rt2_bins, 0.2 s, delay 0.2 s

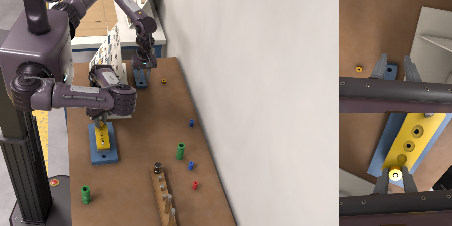R 240 62 80, 0 0 -100, -67 -75 0, 25. L 394 319 152, 0 -1 -100, -96 -28 0, 32. Base. Camera 526 -1164 1401, 1 71 -70, 99 8 8

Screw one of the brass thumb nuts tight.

0 128 128 128 128 128 38 254 128 128 128 128 128 128 180 128 128 128
